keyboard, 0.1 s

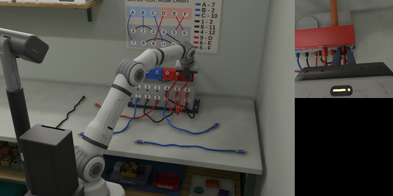R 207 670 1622, 11 86 50, 97 0 -23, 15. Base. Camera 1739, 0 44 90, 100 1 0

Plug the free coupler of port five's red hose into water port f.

> s1 x3
